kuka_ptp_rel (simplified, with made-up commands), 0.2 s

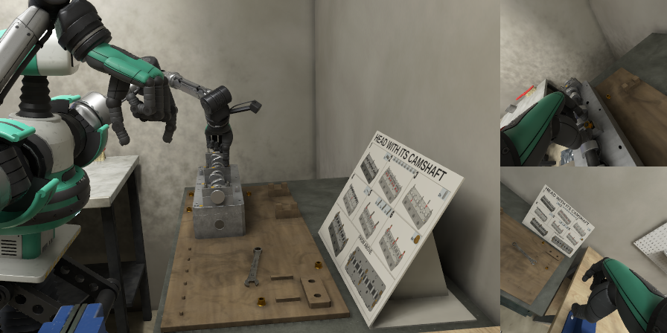R joints 115 87 -49 120 -81 108 -146, 348 -347 1215, 0 0 -100, 100 1 0, 30, tips 15 16 125, 15 78 126, 6 44 74, -10 40 66, -22 39 59. L joints 137 46 -123 111 89 -111 142, 462 280 1013, 0 5 -100, -1 -100 -5, 7, tips 15 -31 124, 15 -63 125, 7 -44 74, -10 -40 66, -21 -39 60. Torso joints 217. Base. Camera 466 -1036 1341, 5 97 -26, 100 -6 -5

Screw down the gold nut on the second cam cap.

R: GRIP(30.4)
L: PTP_REL {A1 -0.17, A2 0.01, A3 -0.05, A4 0.00, A5 -0.13, A6 0.13, A7 0.06}
L: GRIP(0.2)
L: SET_thumb({thumb_x 0.1, thumb_y -2.4, thumb_z 0.0})
L: SET_index({index_x 0.1, index_y 1.9, index_z 0.0})
